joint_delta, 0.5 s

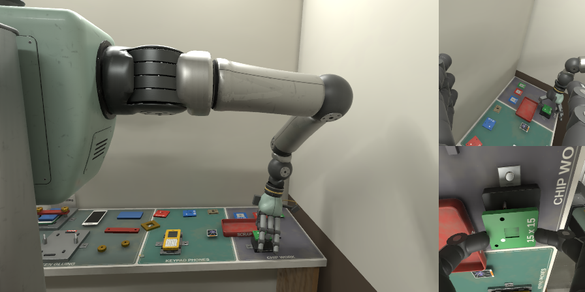R joints 80 85 -112 93 -58 10 -82, 366 -525 41, -1 21 -98, -100 2 2, 46, tips 0 -33 129, 23 91 139, 0 31 131, -23 86 142. L joints 129 35 -122 128 5 -17 -149, 502 -119 517, 41 -89 -21, -89 -44 11, 126, tips 0 76 145, 23 -74 147, 0 -74 147, -23 -74 147. Torso joints 802. Base. Camera -417 -300 500, 98 -10 -20, -10 -100 2

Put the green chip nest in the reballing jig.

R491491496498506483502485t500503499i500501500m500494498r500501500 B500500500
